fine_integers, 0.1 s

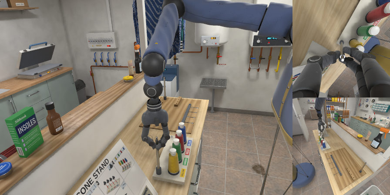R 628 86 1055, 0 0 -100, -88 -48 0, 0, tips 0 -12 176, 15 14 178, -15 3 175. Base. Camera 376 784 1600, 35 -85 -39, -94 -35 -7
62808,8554,105498,-27012,16035,-8,0,0,-1166,17600,1517,1357,17807,-1517,287,17496,0,0,0

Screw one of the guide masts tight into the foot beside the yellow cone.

62736,8694,105484,-23029,21473,37,19,0,-151,17150,1517,557,17450,-1517,149,17428,-3,8,3
